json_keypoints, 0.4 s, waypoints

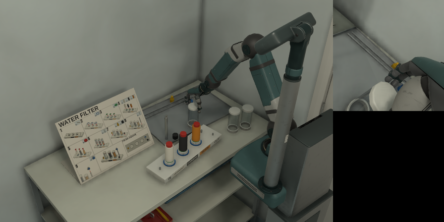R 593 12 129, 0 0 -100, 100 -1 0, 72, tips 16 3 124, 24 90 125, 7 90 125. Base. Camera -696 1084 1378, 65 -46 -61, -58 -81 -1
{"arm": {"points": [593.5, 11.5, 248.7, 547.3, 12.2, 128.9, 638.9, 11.3, 128.6], "thumb": [15.6, 3.4, 124.4], "index": [24.0, 89.7, 125.2], "middle": [6.6, 90.2, 124.9]}, "base": [0.0, 0.0, 0.000]}

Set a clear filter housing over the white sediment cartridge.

{"arm": {"points": [593.4, 11.1, 249.1, 552.7, 12.0, 129.2, 633.6, 11.4, 129.0], "thumb": [15.6, 8.4, 124.3], "index": [24.0, 83.8, 125.2], "middle": [6.6, 85.2, 124.9]}}
